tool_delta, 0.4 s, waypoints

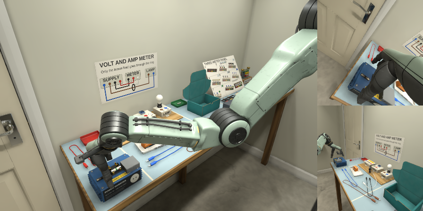R -212 479 482, 0 100 0, -63 0 78, 82, tips 20 -12 148, 20 125 148, 8 52 89, -13 48 79. Base. Camera 572, -1 43 90, 100 2 0

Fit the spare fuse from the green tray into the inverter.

R493504483498501501491t500506501i500491502m500500500r500500500
